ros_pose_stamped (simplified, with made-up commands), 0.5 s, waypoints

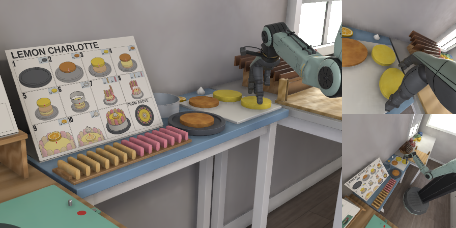R 235 -556 50, 0 1 -100, 0 -100 -1, 115, tips 20 -13 148, 30 123 150, 8 126 150, -14 48 80. Base. Camera 548 978 486, -1 -95 -32, -100 0 2
pose: {position: {x: 0.2354, y: -0.5559, z: 0.0503}, orientation: {x: -1.000, y: 0.002, z: -0.001, w: 0.005}}
gripper: {position: 0.1152}
thumb: {thumb_x: 0.0198, thumb_y: -0.0130, thumb_z: 0.1475}
index: {index_x: 0.0304, index_y: 0.1233, index_z: 0.1498}
middle: {middle_x: 0.0082, middle_y: 0.1257, middle_z: 0.1500}
ring: {ring_x: -0.0137, ring_y: 0.0481, ring_z: 0.0796}
base: {forward: 0.0000, left: 0.0000, turn_left: 0.000}

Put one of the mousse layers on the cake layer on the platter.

pose: {position: {x: 0.2348, y: -0.5566, z: 0.0351}, orientation: {x: -1.000, y: 0.003, z: -0.001, w: 0.002}}
gripper: {position: 0.1066}
thumb: {thumb_x: 0.0199, thumb_y: -0.0071, thumb_z: 0.1486}
index: {index_x: 0.0304, index_y: 0.1191, index_z: 0.1500}
middle: {middle_x: 0.0082, middle_y: 0.1207, middle_z: 0.1500}
ring: {ring_x: -0.0137, ring_y: 0.0487, ring_z: 0.0789}
base: {forward: -0.0001, left: 0.0000, turn_left: 0.000}
